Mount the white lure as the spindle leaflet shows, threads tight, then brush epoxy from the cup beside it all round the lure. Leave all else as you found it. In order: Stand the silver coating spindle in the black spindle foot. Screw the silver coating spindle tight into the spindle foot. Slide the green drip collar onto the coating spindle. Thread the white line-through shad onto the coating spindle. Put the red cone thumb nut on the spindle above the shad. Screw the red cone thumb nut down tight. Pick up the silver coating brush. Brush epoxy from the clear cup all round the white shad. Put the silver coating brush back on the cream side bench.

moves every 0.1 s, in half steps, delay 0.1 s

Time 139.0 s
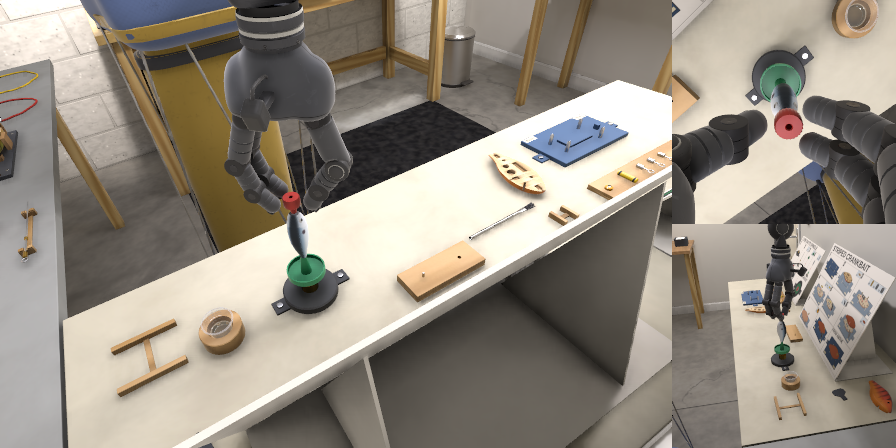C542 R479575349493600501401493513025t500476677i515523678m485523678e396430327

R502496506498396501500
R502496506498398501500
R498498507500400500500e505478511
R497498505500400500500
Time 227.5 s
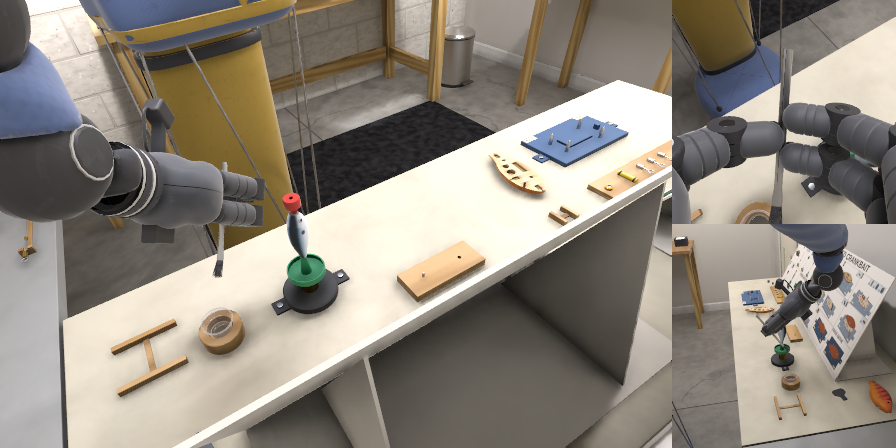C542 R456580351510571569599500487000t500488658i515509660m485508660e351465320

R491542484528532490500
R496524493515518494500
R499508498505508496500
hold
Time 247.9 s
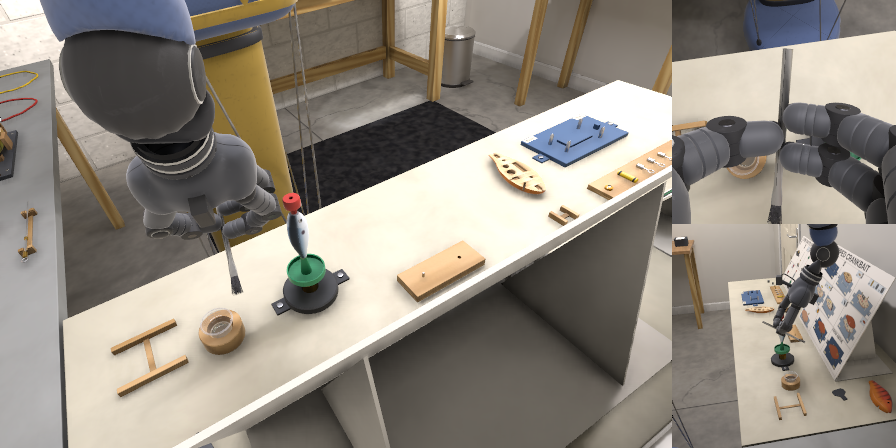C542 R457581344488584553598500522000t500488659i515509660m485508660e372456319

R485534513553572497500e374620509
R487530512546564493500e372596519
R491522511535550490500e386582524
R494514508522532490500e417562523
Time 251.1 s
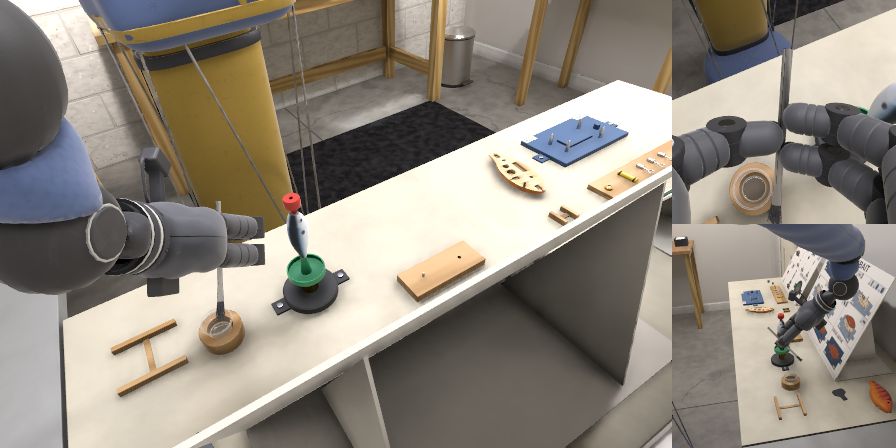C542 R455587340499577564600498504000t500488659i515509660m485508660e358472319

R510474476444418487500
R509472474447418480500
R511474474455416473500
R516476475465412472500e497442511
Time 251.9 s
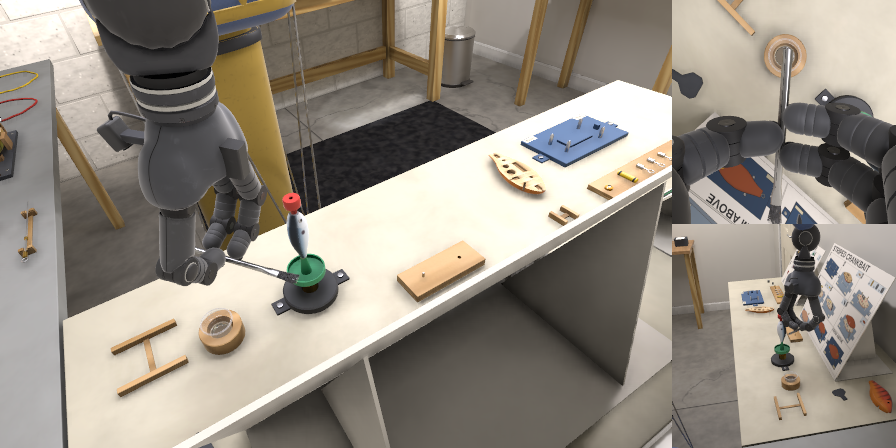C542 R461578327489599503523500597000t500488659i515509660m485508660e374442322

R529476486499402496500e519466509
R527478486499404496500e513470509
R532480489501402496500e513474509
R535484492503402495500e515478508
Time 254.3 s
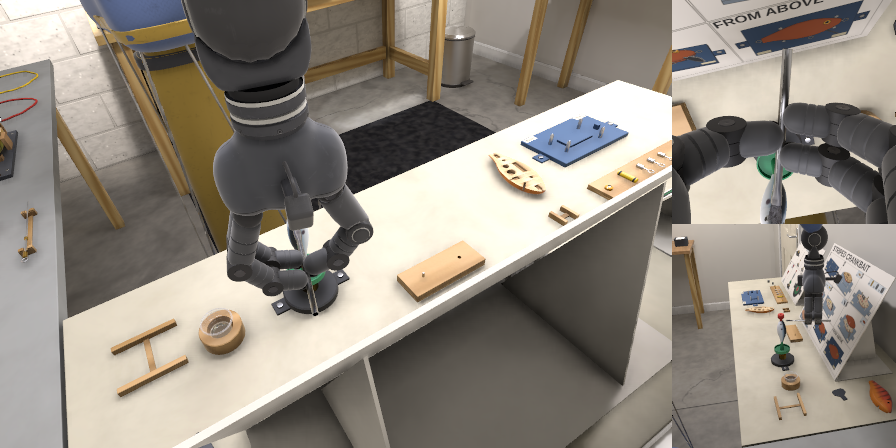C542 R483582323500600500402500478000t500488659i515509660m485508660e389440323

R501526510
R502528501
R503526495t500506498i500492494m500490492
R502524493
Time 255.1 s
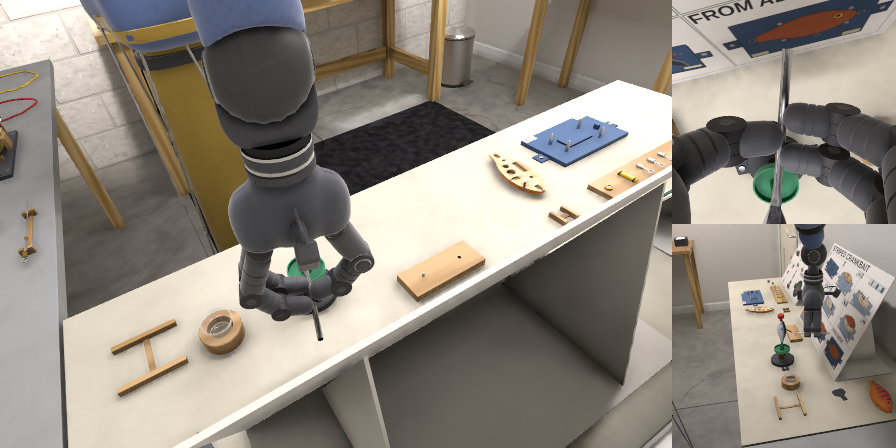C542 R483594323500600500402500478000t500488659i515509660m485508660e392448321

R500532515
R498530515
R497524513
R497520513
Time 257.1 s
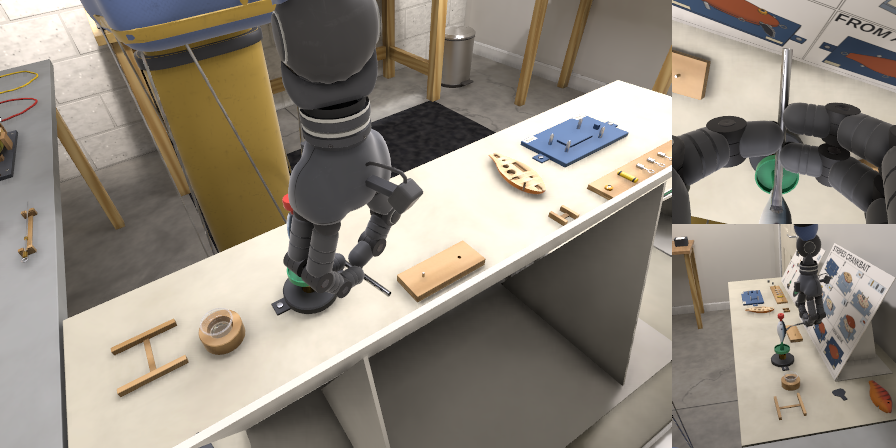C542 R495589330500600500427500431000t500488659i515509660m485508660e403446324

R496468507
R494470510
R496474509
R502484501
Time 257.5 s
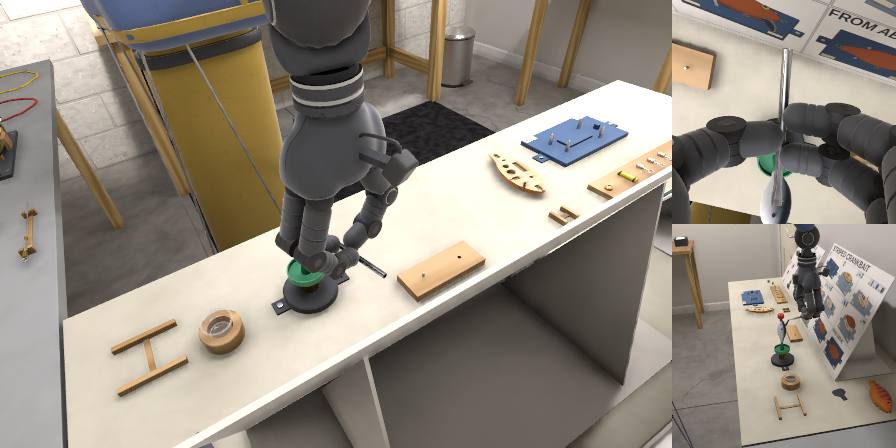C542 R494583331500600500427500431000t500488659i515509660m485508660e401442324

R512494490
R517492481500508500500
R516486475498522501500
R496486478498550499500e486508496
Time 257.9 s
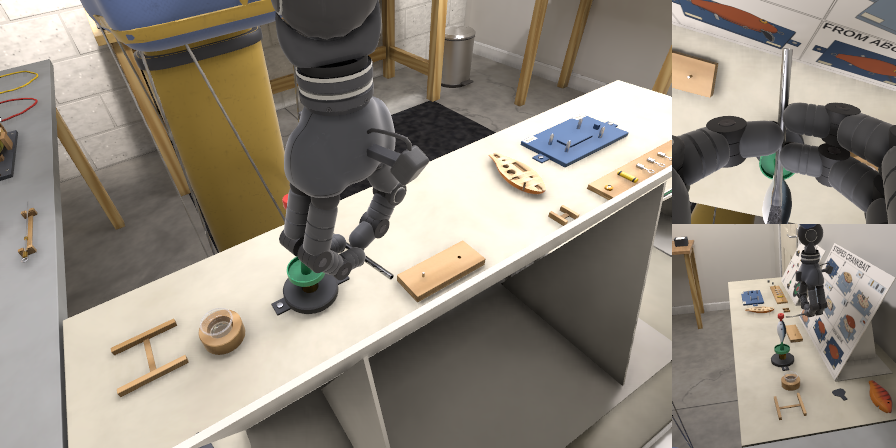C542 R497581328500600500424500435000t500488659i515509660m485508660e402441324

R474494489497576497500
R459496493495590497500
R458496497494594500500
R462494498494592500500e466520491
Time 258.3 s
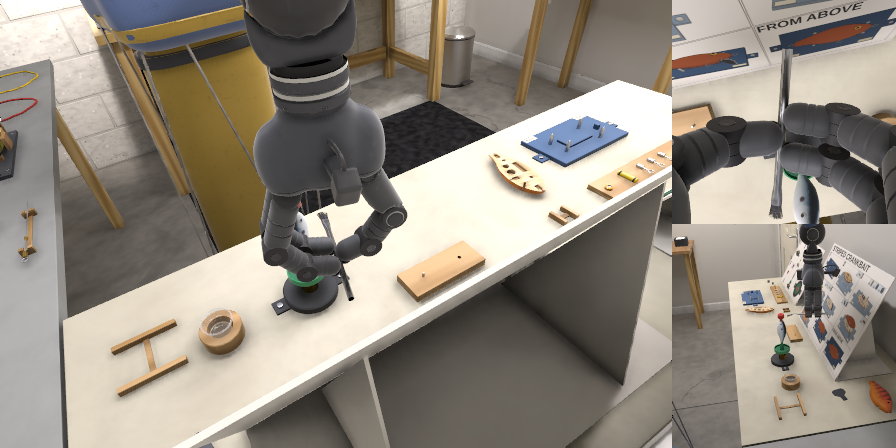C542 R491580324501600497401500485000t500488659i515509660m485508660e395444323

R465494502496588501500e476510494
R464490504496588501500e481498499
R462490506497594503500e479500498
R458488508497598503500
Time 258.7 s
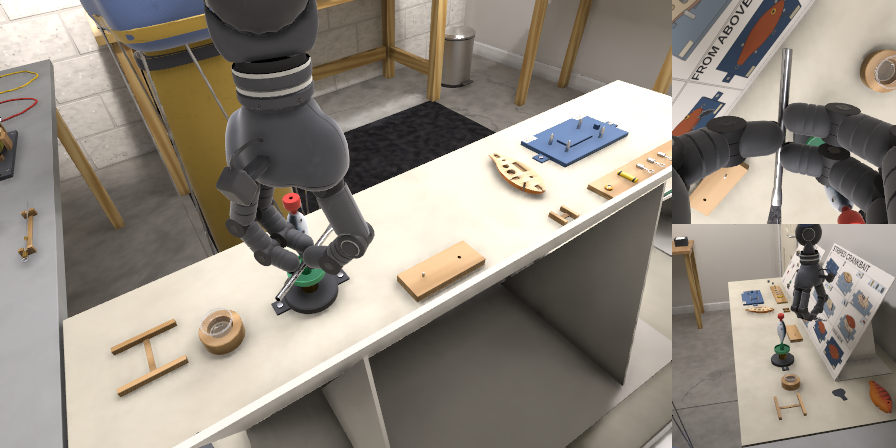C542 R483579324497600495413500550000t500488659i515509660m485508660e388446322

R459488509497598503500
R460490513497598505500e482522495
R461492517498598507500e480514495
R465494522500598506500e480520495
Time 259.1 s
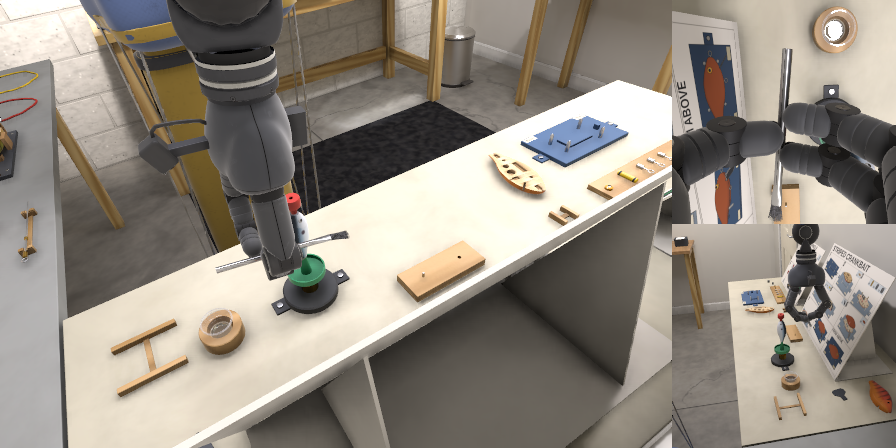C542 R474577326492600497469500595000t500488659i515509660m485508660e382448321

R465494524499598504500e469526494
R466498526502596506500e477496500
R470502527504594507500e491476505
R475506528510592514500e504476505
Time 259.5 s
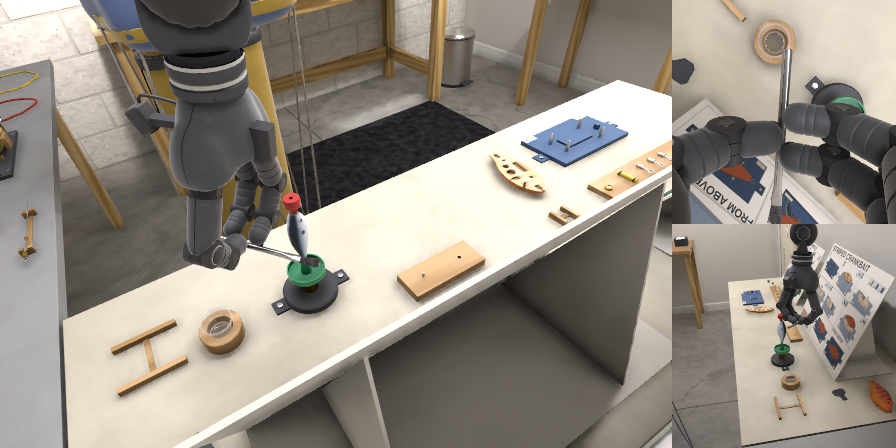C542 R466577331488599505539500592000t500488659i515509660m485508660e377450320

R475512530521590523500e508500500
R477514529533586528500e509524495
R478520527545582527500e498540492
R480524524552580523500e465572487
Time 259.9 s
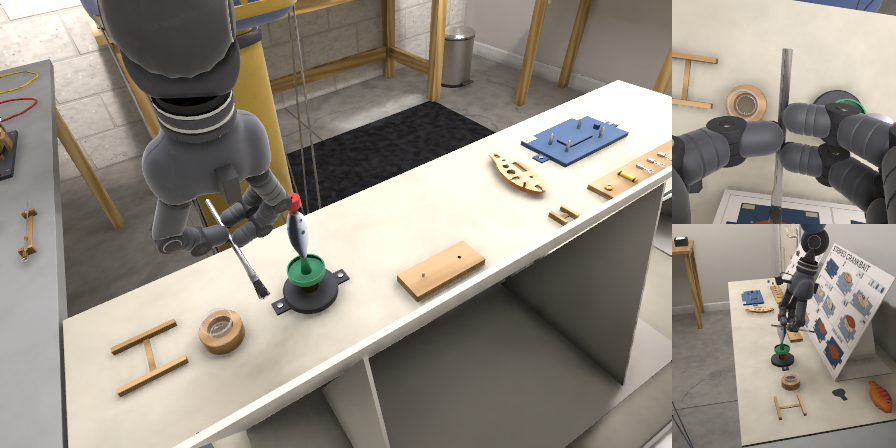C542 R461579338483593531587500549000t500488659i515509660m485508660e378449320

R478528525558580515500e426606488
R476530525557576505500e384624495
R478530525553572497500e361624508
R482526524546564493500e360606521
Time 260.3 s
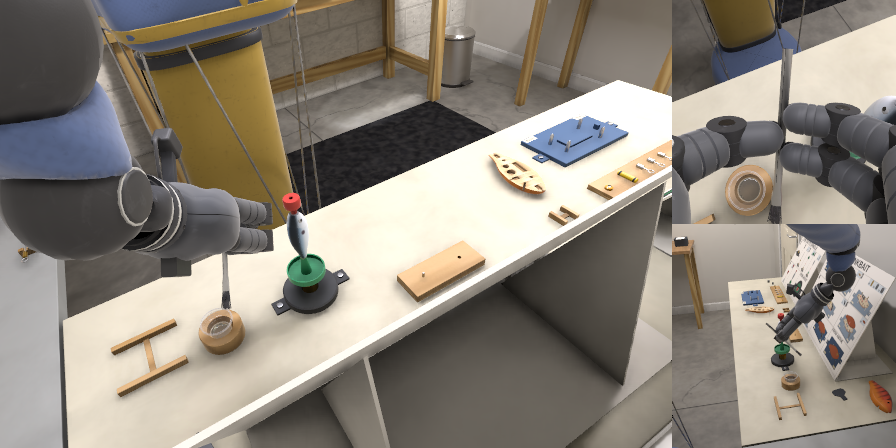C542 R457585343504572570600500495000t500488659i515509660m485508660e363467318

R486518518535548490500e380594525
R491510513523534492500e409572524
R498506507511518495500
hold
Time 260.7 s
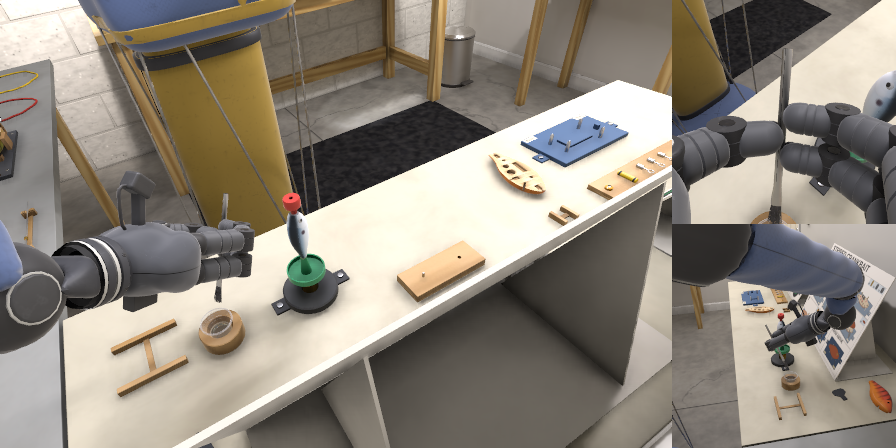C542 R455588347529554579593501464000t500488659i515509660m485508660e339486323

R503500503501502498500
hold
hold
R495516495
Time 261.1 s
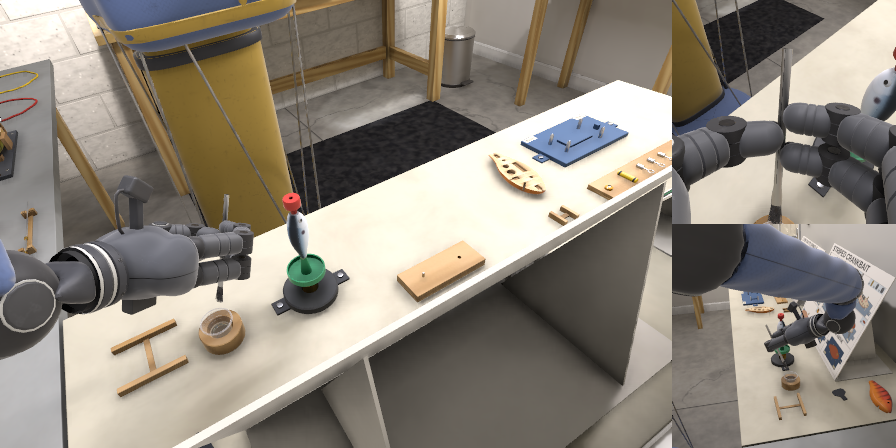C542 R455589347531553579593500463000t500488659i515509660m485508660e336488324

R491536490
R490544488
R492538488
R494534485
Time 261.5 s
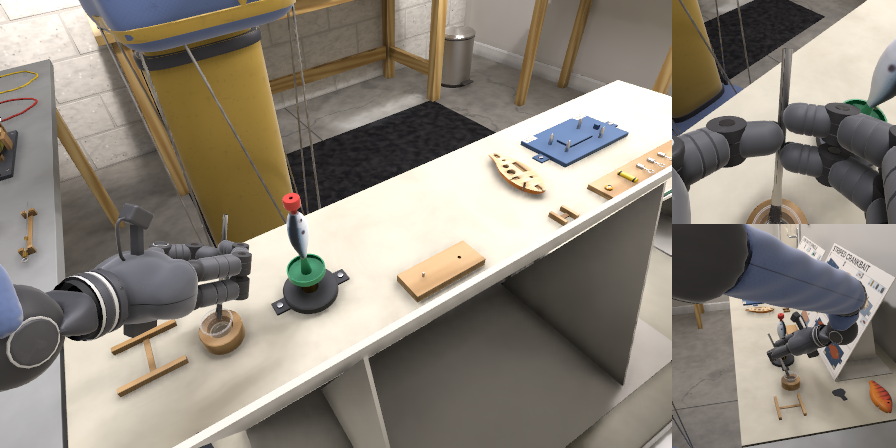C542 R453596344532553579593500463000t500488659i515509660m485508660e338490323

R494530487
R496518495
R498504501
hold
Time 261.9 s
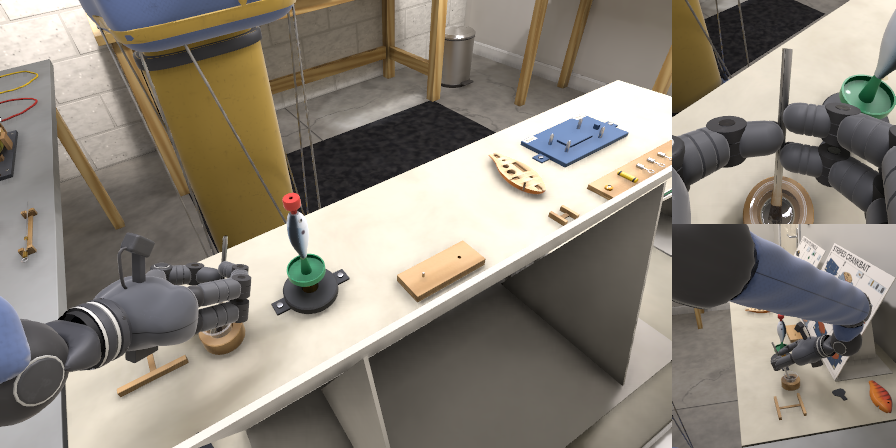C542 R452602341532553579593500463000t500488659i515509660m485508660e340493323

R503494503
R507482510
R509468516
R506460521e491482498
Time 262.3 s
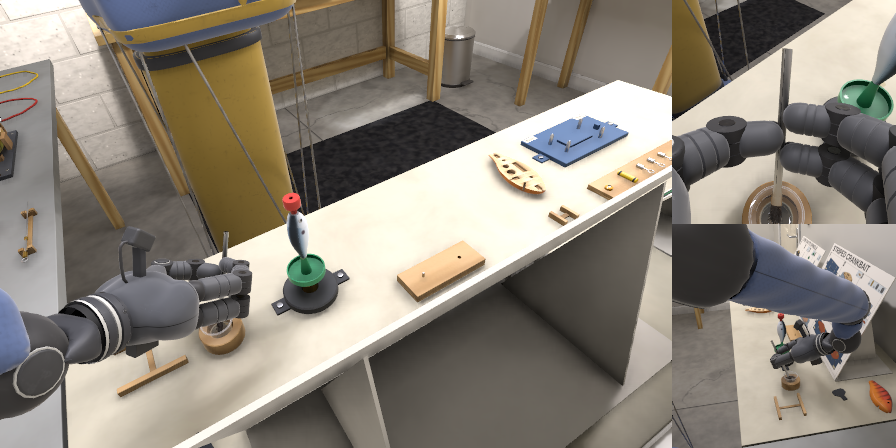C542 R453600342532553579593500463000t500488659i515509660m485508660e340492323

R506454521498496501500
R509444516490484503500
R511436511479468506500
R514440506467452507500e603406473
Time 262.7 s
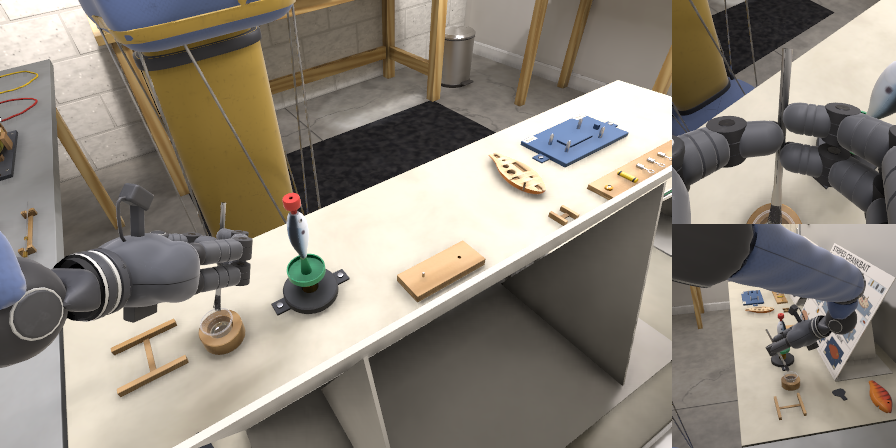C542 R454590346525557578595499470000t500488659i515509660m485508660e340486323

R512448507458442506500e622392482
R513454509453432503500
R515450508445424497500
R517452510443420489500
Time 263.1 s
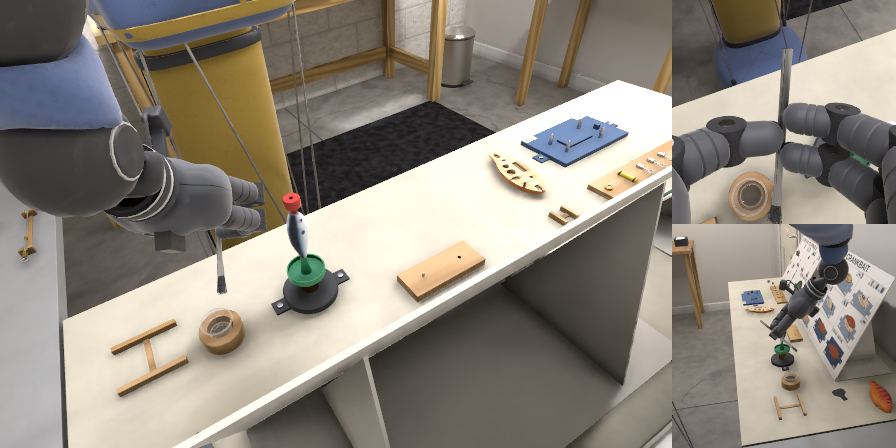C542 R455581346498577564600498506000t500488659i515509660m485508660e360464319

R519450507445420480500e561392518
R521454507452416476500e543402521
R523456506461414473500
R528462504475410478500
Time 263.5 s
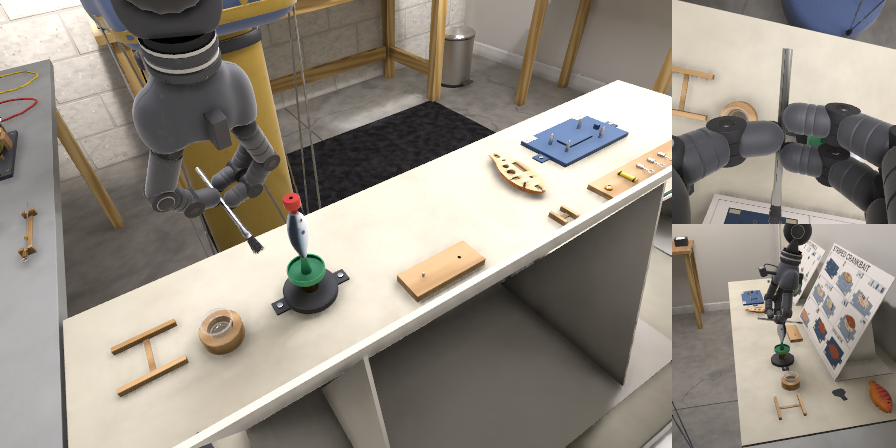C542 R458572346484596523579498561000t500488659i515509660m485508660e374442322

R534468501487406485500e529452515
R537472500496404493500e542456515
R540474501497404497500e541472511
R542478503499402496500e533488507
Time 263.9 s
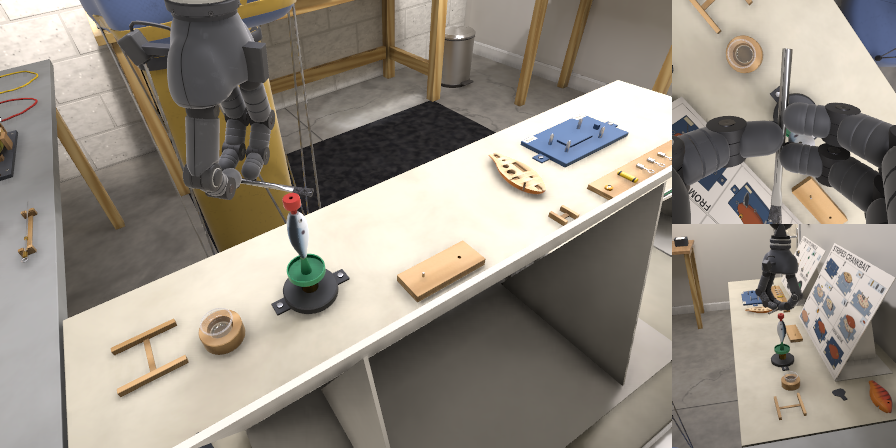C542 R466565345489599502513500599000t500488659i515509660m485508660e380430326

R542484503499402498500e531488506
R541488499501402498500e529482508
R543490498501404498500e526482509
R544494500501404498500e523486508
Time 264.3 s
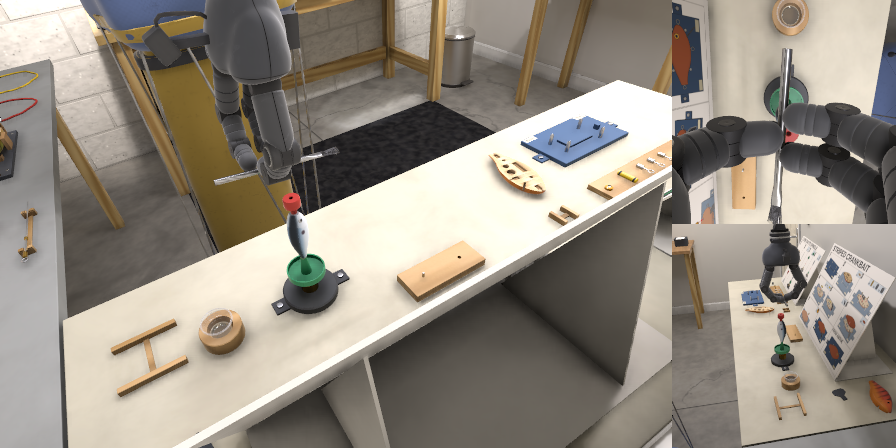C542 R475562344492600495444500583000t500488659i515509660m485508660e388426328

R544498502501402498500e521490507
R544500500501402498500e518492505
R541504499503404497500e518494505
R543506498504404499500e520494505
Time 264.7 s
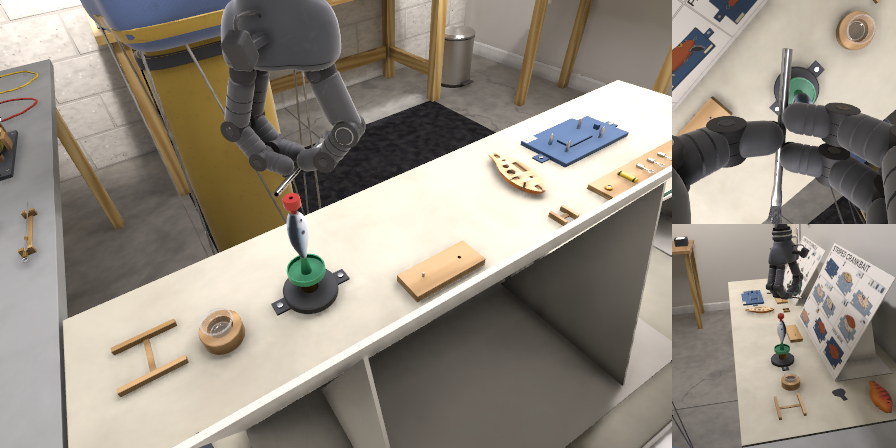C542 R484563344498600493403500525000t500488659i515509660m485508660e394422330

R541508499504404499500e524496506
R541510499502402501500
R541512499502402501500
R541516499502402501500e538498510
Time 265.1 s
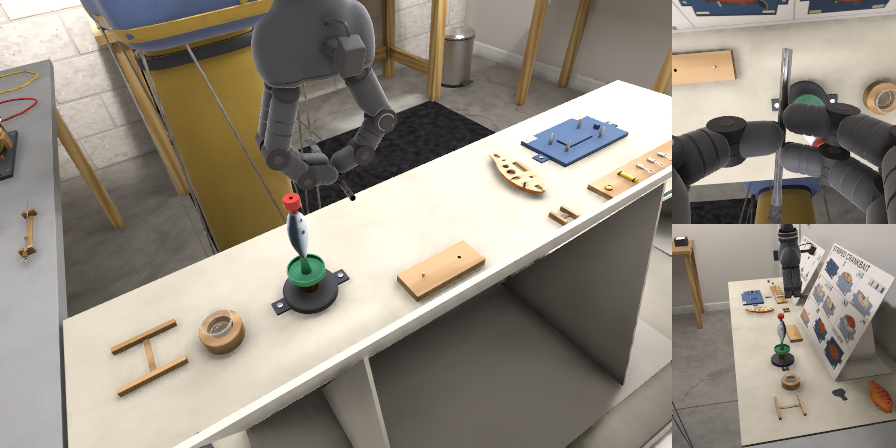C542 R493565343501600496411499455000t500488659i515509660m485508660e401420332

R539518499502402501500e543496513
R537516500502406501500t500506497i500493495e548496516
R535518500501408502500e552496516
R529516500501422502500e539512506
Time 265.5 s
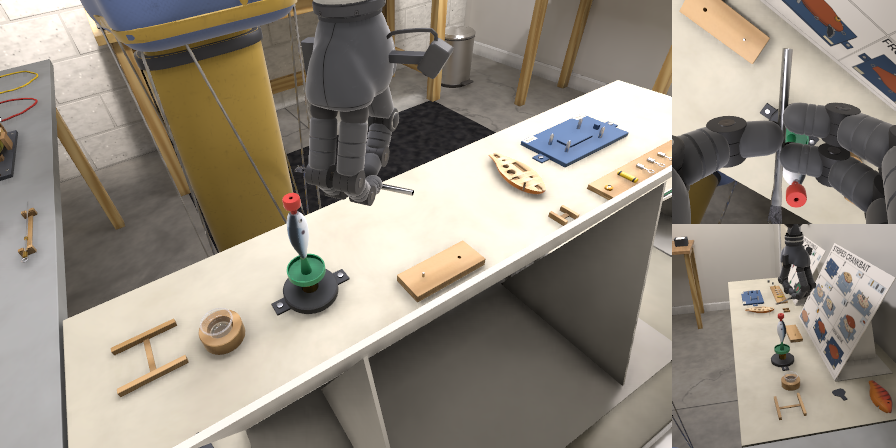C542 R502570342501600499461500408000t500488659i515509660m485508660e411418335

R523512500501442502500e518530491
R511508501500466500500e507528490
Re503514495
R501496504498496501500
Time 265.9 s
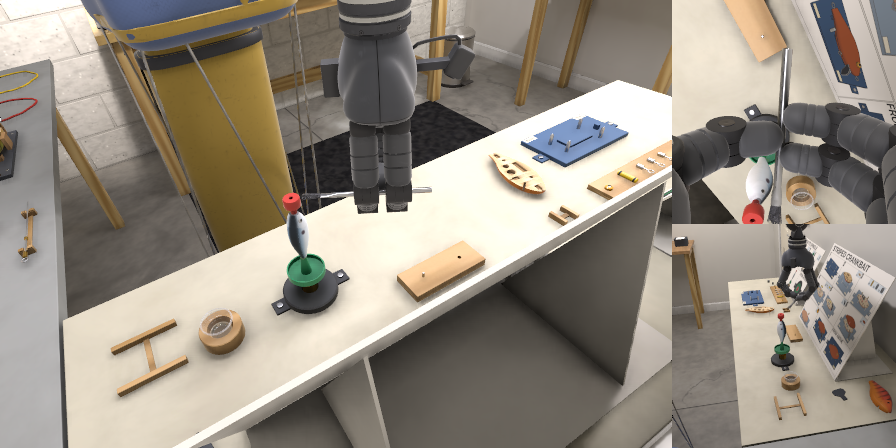C542 R505573342500600500498500400000t500488659i515509660m485508660e416421335

hold
hold
hold
hold
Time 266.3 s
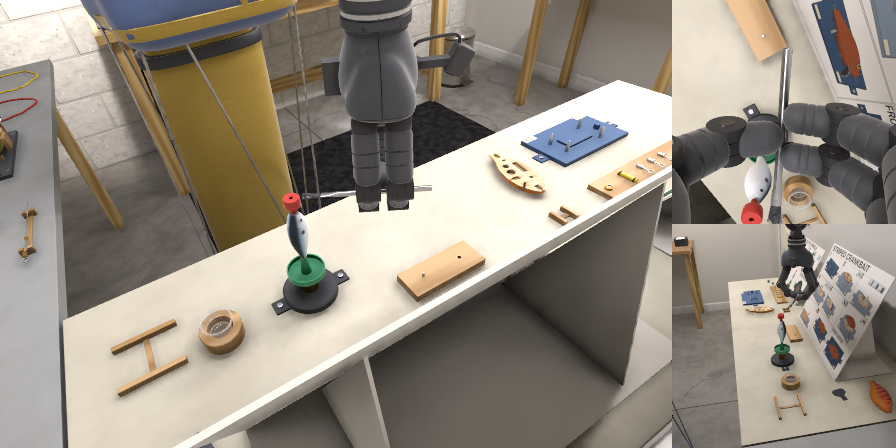C542 R505572342500600500499500400000t500488659i515509660m485508660e417421336

R501498502
hold
hold
hold
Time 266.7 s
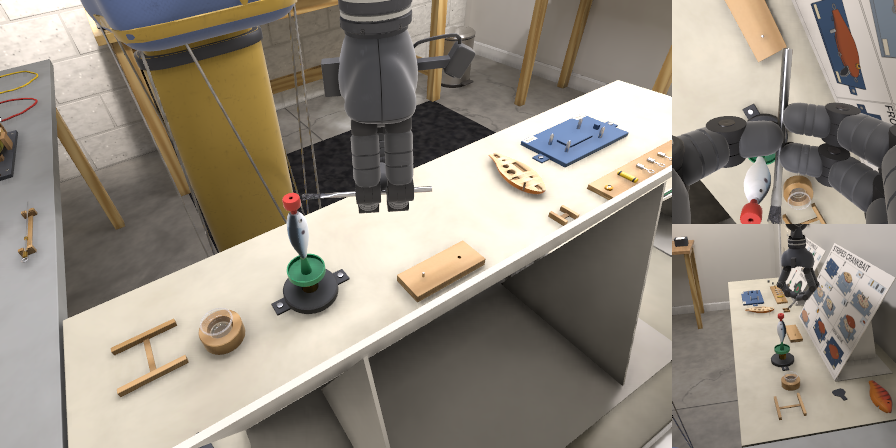C542 R505572342500600500498500400000t500488659i515509660m485508660e417421336

hold
hold
hold
hold
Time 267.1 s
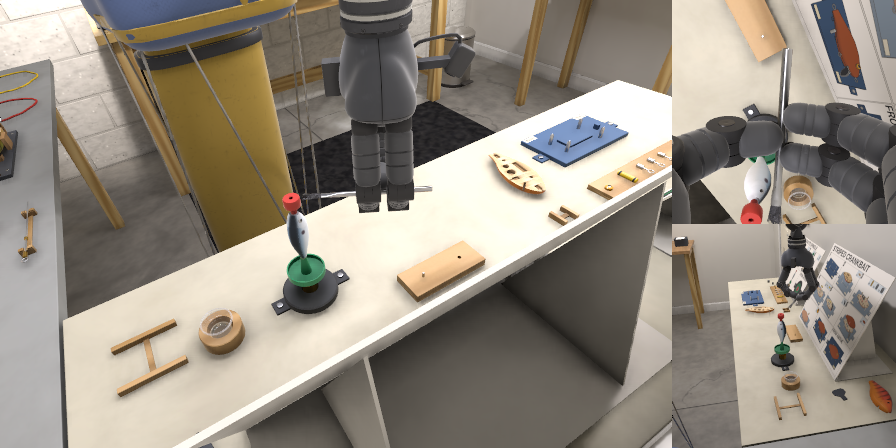C542 R506572342500600500498500400000t500488659i515509660m485508660e417421336

hold
hold
hold
R504514499500514500500
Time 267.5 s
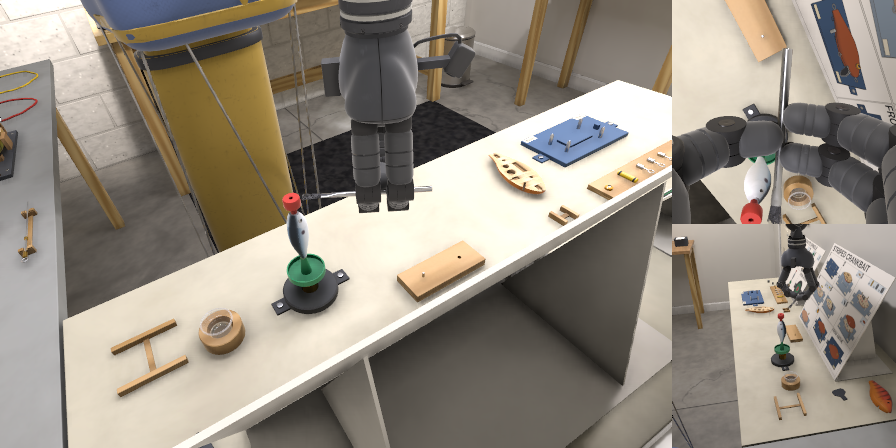C542 R506572342500600500498500400000t500488659i515509660m485508660e417421336

R505530495502528499500
R498542494502536499500
R489542497500536500500
R478532504498522501500e478550475
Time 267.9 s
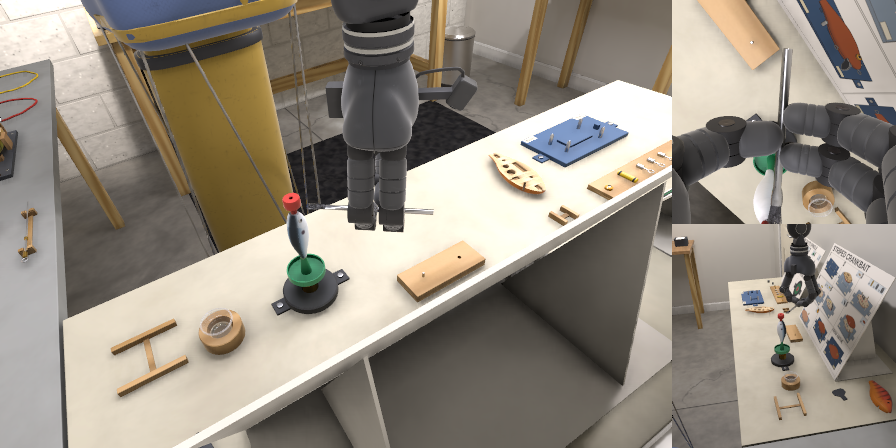C542 R506579340500600501478501402000t500488659i515509660m485508660e417427333

R474520510498508499500e465552472
R481520507e478544479
R495526505500500500500
R505530503
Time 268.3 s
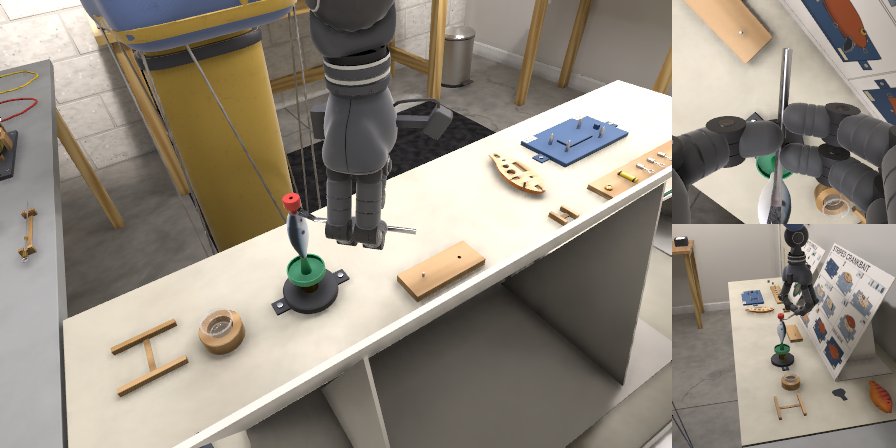C542 R501585341501600500472500404000t500488659i515509660m485508660e412436328

R509528502
R506524500
R504524501
R501526502
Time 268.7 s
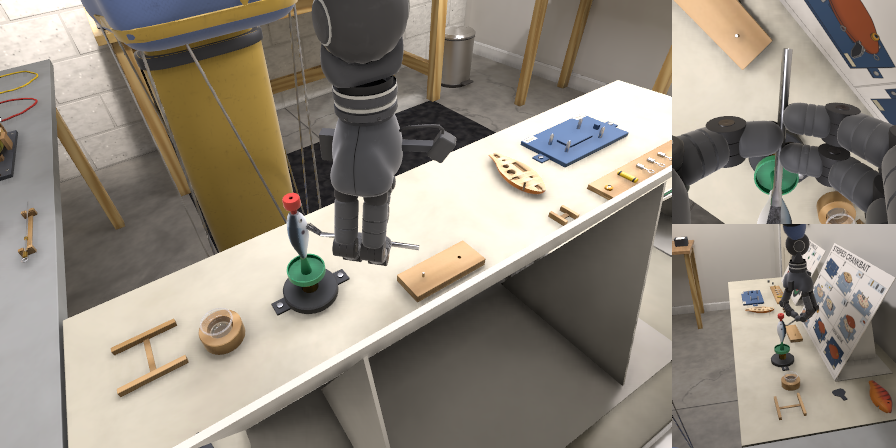C542 R503591341500600500472500404000t500488659i515509660m485508660e414441328

R497528505
R493530506
R493530506
R491528507
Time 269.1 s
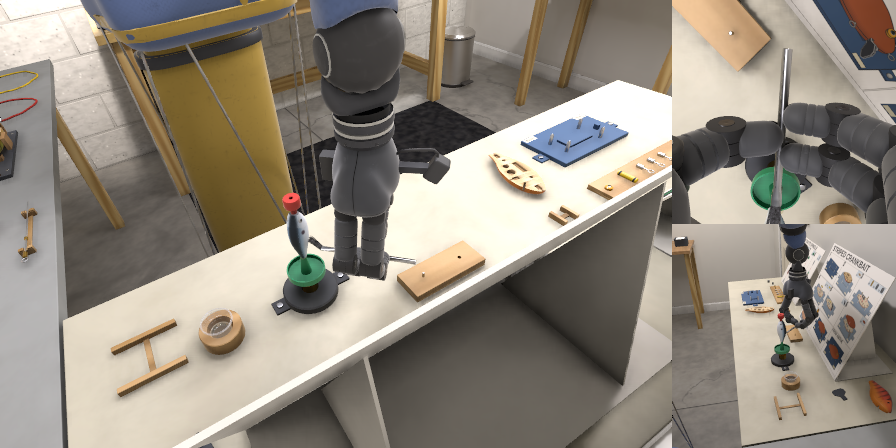C542 R502598341500600500472500404000t500488659i515509660m485508660e415445327

R491526507
R491522505
R498518507500496500500
R513506525500472500500
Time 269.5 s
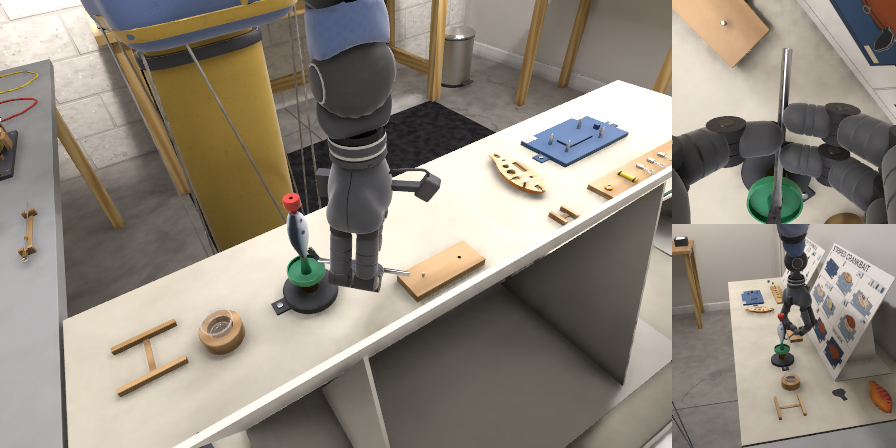C542 R500603342500600500472500404000t500488659i515509660m485508660e415450326

R525494545500446500500
R516484556498436501500e539466520
R500480552498440501500
R493472533500464500500
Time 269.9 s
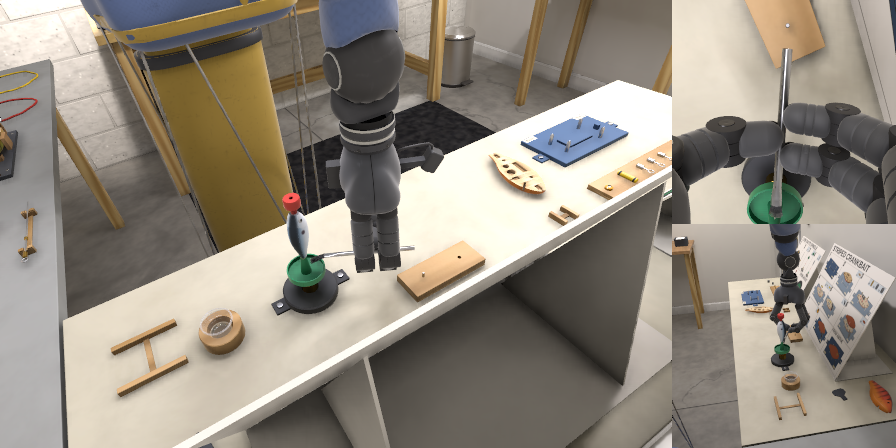C542 R503603351500600500509500400000t500488659i515509660m485508660e422446329

R493468510
R496470501502498499500
R504472501
R509474504
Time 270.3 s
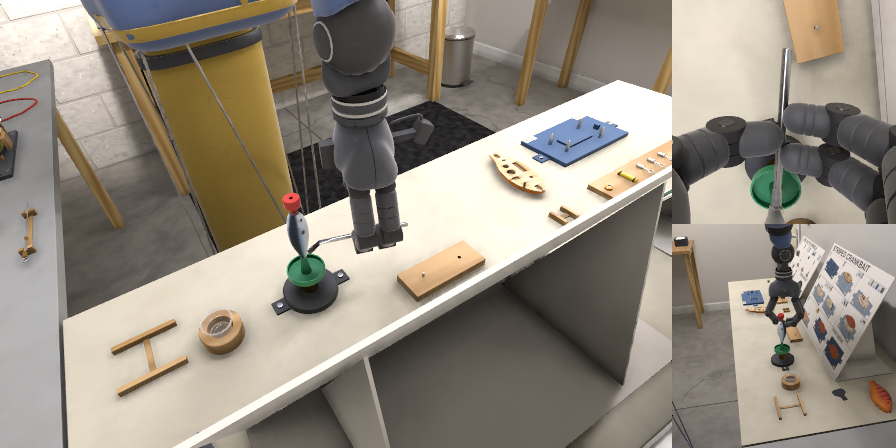C542 R502597353501600500520500402000t500488659i515509660m485508660e421440330

R510474506
R508474506
R505472505
R502470501
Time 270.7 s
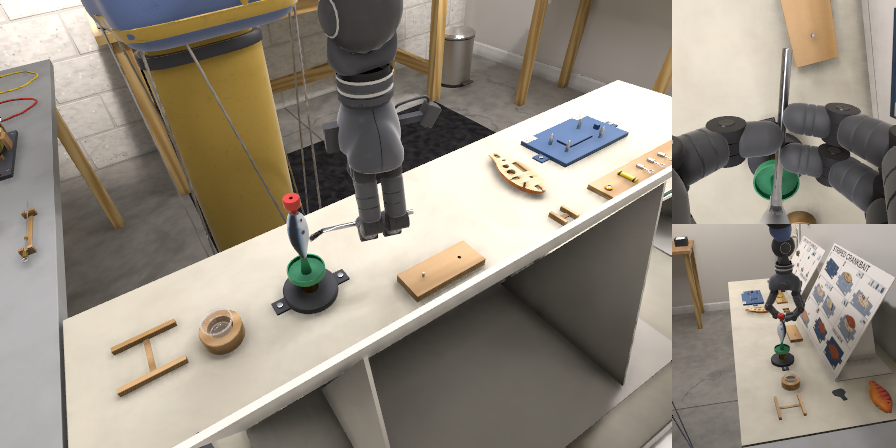C542 R503593353500600500520500402000t500488659i515509660m485508660e421437331

R501468502
R497466503
R494466502
R492470500
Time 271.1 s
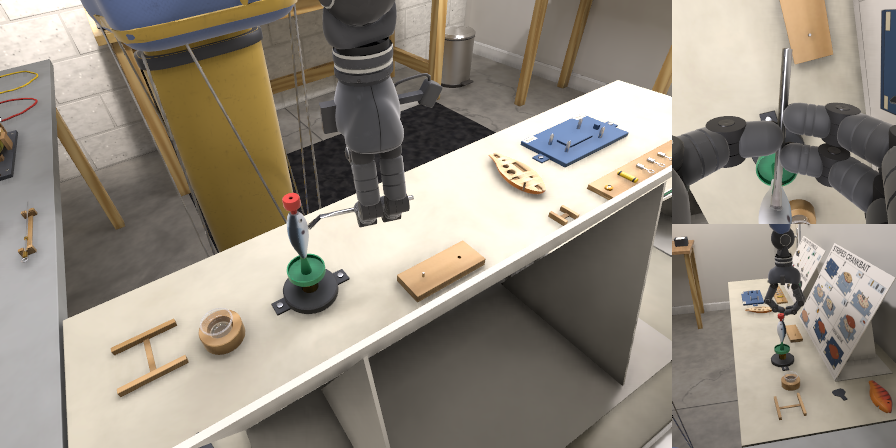C542 R503586353501600500520500402000t500488659i515509660m485508660e419433332

R494474502
R505486505
R519494509
R527488515e526494511
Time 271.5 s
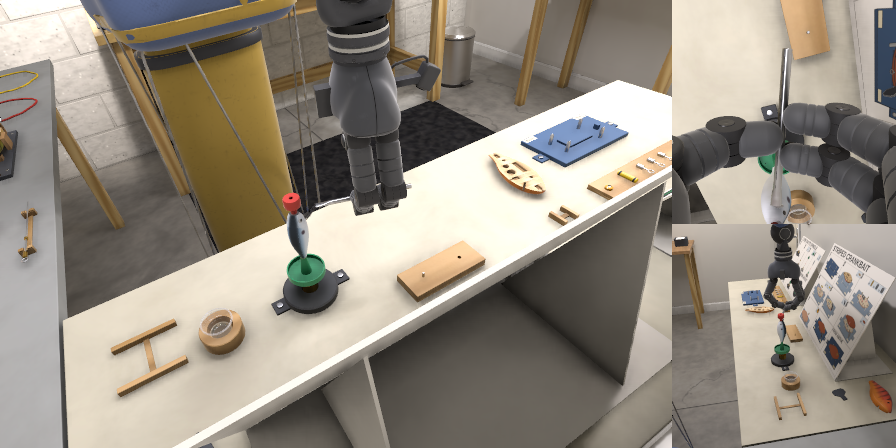C542 R503582353501600500520500402000t500488659i515509660m485508660e417429332

R526476520
R523470523
R518474520
R512484513
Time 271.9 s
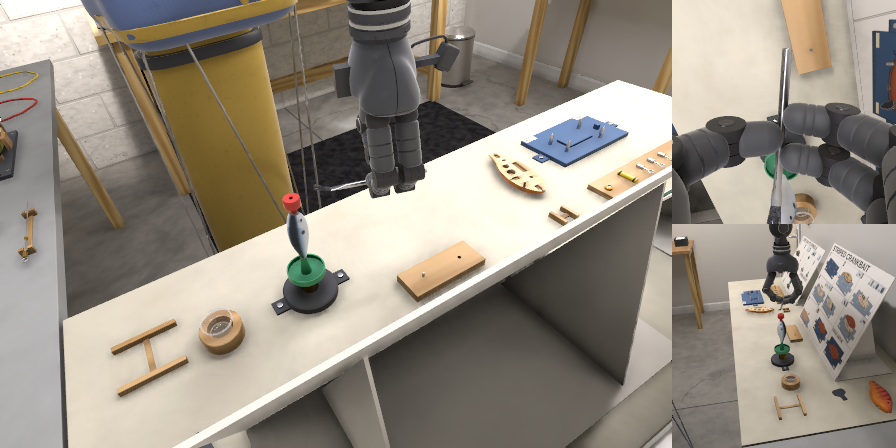C542 R508577357500600500520500402000t500488659i515509660m485508660e421427335

hold
hold
hold
hold
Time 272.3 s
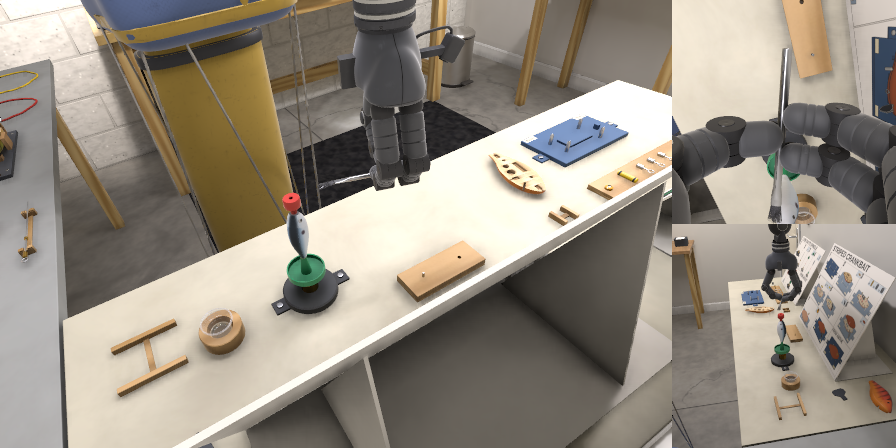C542 R509576357500600500520500402000t500488659i515509660m485508660e422426336

R501498504
hold
hold
hold
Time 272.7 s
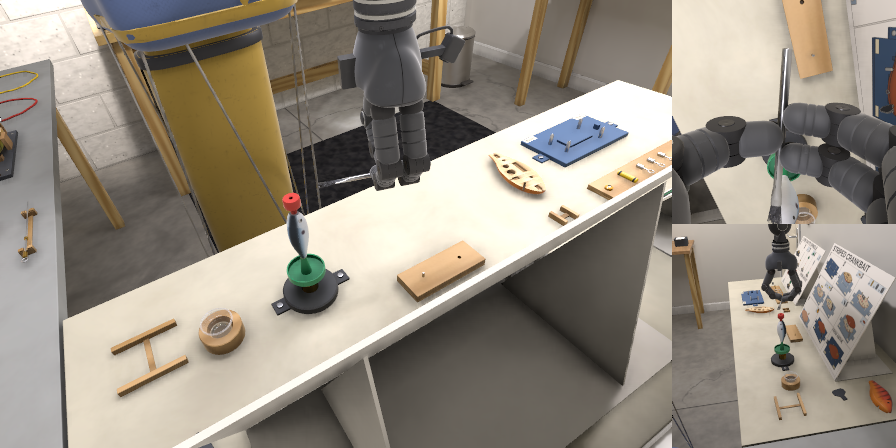C542 R509576358500600500520500402000t500488659i515509660m485508660e423426336

hold
hold
hold
hold
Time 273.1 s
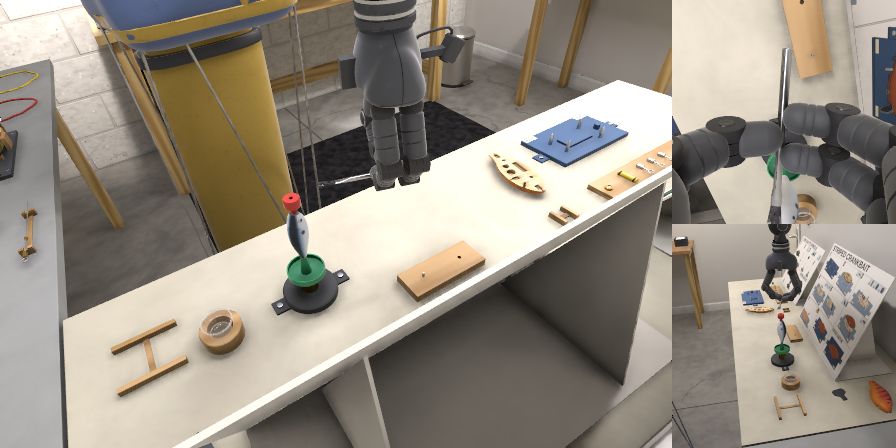C542 R509577358500600500520500402000t500488659i515509660m485508660e423426336

hold
hold
hold
hold
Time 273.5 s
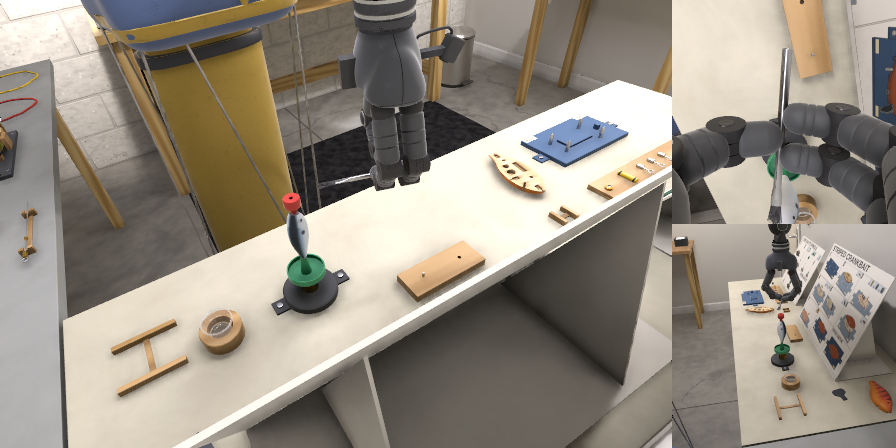C542 R509577358500600500520500402000t500488659i515509660m485508660e423426336

hold
hold
hold
hold
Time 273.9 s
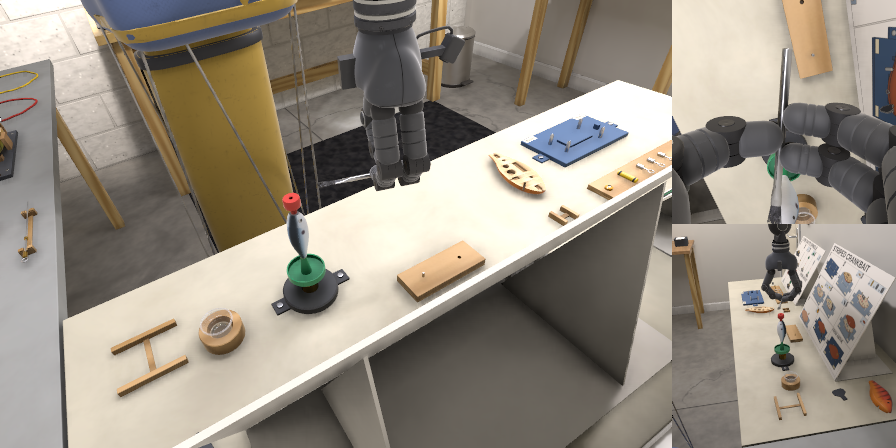C542 R509577358500600500520500402000t500488659i515509660m485508660e423426336

R512506507500518500500
R525516514500540500500
R536526519500562500500
R546532522498578501500
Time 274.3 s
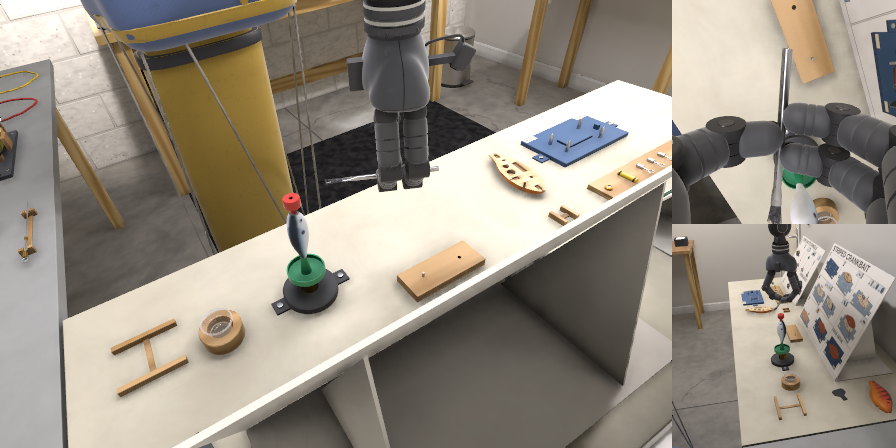C542 R511578359500600501506501400000t500488659i515509660m485508660e425429335

R553538527498588501500
R556540528500592500500e548574499
R553540527500592500500e544574500
R551540527498592499500e542576503
